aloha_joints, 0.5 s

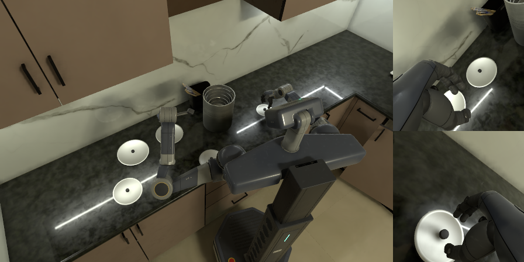R joints 40 62 -64 63 49 -61 8, 664 -276 65, 0 0 -100, 99 13 0, 47, tips 15 16 124, 24 77 125, 7 78 125, -10 40 66, -22 39 60. L joints 86 86 -44 103 86 -100 13, 398 410 338, 0 0 -100, -100 0 0, 33, tips 15 -22 125, 24 -71 125, 6 -71 126, -10 -40 66, -21 -39 59. Torso joints 562. Base. Camera -465 487 1321, 63 -15 -77, -26 -97 -2
[1.498, 1.498, -0.763, 1.792, 1.504, -1.746, 0.224, 0.34, 0.015, -0.022, 0.125, 0.024, -0.071, 0.125, 0.006, -0.071, 0.126, -0.010, -0.040, 0.066, -0.021, -0.039, 0.059, 0.704, 1.089, -1.122, 1.106, 0.858, -1.065, 0.133, 0.49, 0.015, 0.016, 0.124, 0.024, 0.077, 0.125, 0.007, 0.078, 0.125, -0.010, 0.040, 0.066, -0.022, 0.039, 0.060, 0.562, 0.000, 0.000, 0.000]

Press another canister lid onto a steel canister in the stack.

[1.498, 1.499, -0.763, 1.792, 1.504, -1.747, 0.224, 0.35, 0.015, -0.022, 0.125, 0.024, -0.071, 0.125, 0.006, -0.071, 0.125, -0.010, -0.040, 0.065, -0.021, -0.039, 0.059, 0.704, 1.048, -1.163, 1.065, 0.849, -0.987, 0.123, 0.34, 0.015, 0.023, 0.124, 0.024, 0.069, 0.125, 0.007, 0.069, 0.125, -0.010, 0.040, 0.066, -0.021, 0.039, 0.060, 0.562, 0.000, 0.000, 0.000]
